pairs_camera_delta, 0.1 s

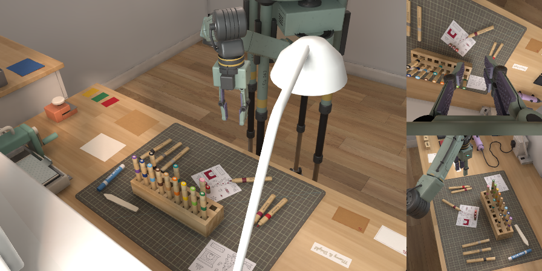R 82 -57 996, 9 80 59, 94 13 -32, 38. Camera 871, -7 -78 -62

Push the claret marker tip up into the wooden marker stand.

rotation rx=-2.6 ry=-21.7 rz=-15.1
